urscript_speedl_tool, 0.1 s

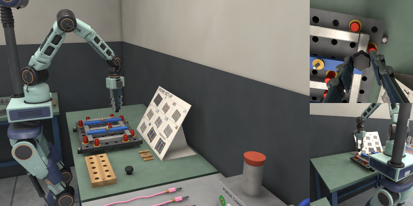R -237 513 1619, 1 100 1, 71 -1 70, 34. Base. Camera 1454, 0 29 96, 100 1 0

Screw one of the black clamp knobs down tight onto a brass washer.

speedl(in_tool([0.019, -0.216, -0.032, -0.01, 0.00, -0.92]), a=5)
rq_move(255)
set_base([0.000, 0.000, 0.00])
